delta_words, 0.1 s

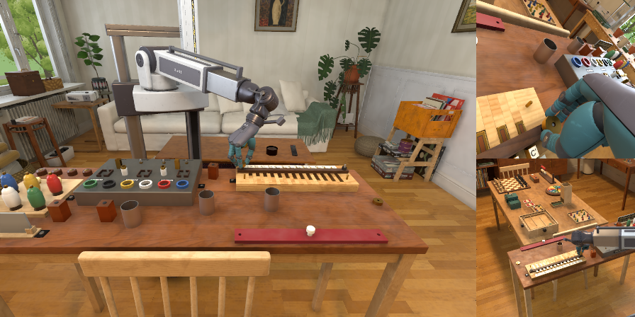R 20 358 706, 0 100 -1, -80 0 -60, 18, tips 16 31 121, 25 62 123, 6 65 122, -8 29 64, -17 31 56. Base. Camera 426, 1 44 90, 100 -2 0

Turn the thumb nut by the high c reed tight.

R left 1 up 1 tipaway 1 cw 26 close 15t502523491i497488497m500488495r500500499l500500501 B500500500
